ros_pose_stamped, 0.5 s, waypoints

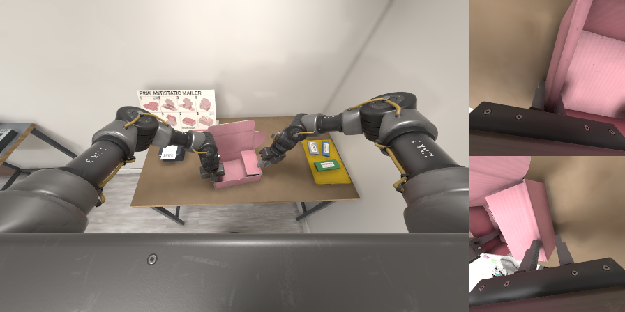R 511 -144 82, -7 37 -93, 20 -91 -37, 32. L 461 105 16, 0 1 -100, 20 -98 -1, 9. Base. Head 0 57. Camera 117 -2 780, 54 0 -84, 0 -100 0
right_pose: {position: {x: 0.5113, y: -0.1445, z: 0.0824}, orientation: {x: -0.976, y: -0.104, z: 0.017, w: 0.190}}
right_gripper: {position: 0.0320}
left_pose: {position: {x: 0.4614, y: 0.1053, z: 0.0158}, orientation: {x: -0.995, y: -0.101, z: -0.001, w: 0.005}}
left_gripper: {position: 0.0090}
base: {forward: 0.0000, left: 0.0000, turn_left: 0.000}
head: {pan: 0.001, tilt: 1.001}

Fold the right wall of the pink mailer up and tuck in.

right_pose: {position: {x: 0.5078, y: -0.1296, z: 0.0802}, orientation: {x: -0.972, y: -0.098, z: 0.022, w: 0.212}}
right_gripper: {position: 0.0400}
left_pose: {position: {x: 0.4610, y: 0.1058, z: 0.0081}, orientation: {x: -0.995, y: -0.101, z: 0.000, w: 0.009}}
left_gripper: {position: 0.0000}
base: {forward: -0.0001, left: 0.0000, turn_left: 0.001}
